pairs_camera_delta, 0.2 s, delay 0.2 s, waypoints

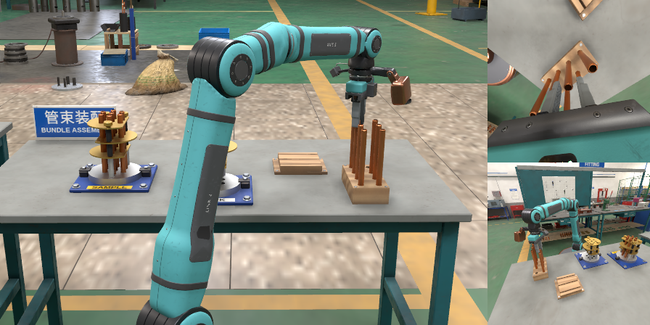R 326 -117 1837, 0 95 32, 48 -28 83, 30. Base. Camera 680, 0 -95 -32

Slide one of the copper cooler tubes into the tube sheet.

position x=+0 y=+0 z=+0 grip=-30 | base forward=+0 left=+0 turn_left=+0.0
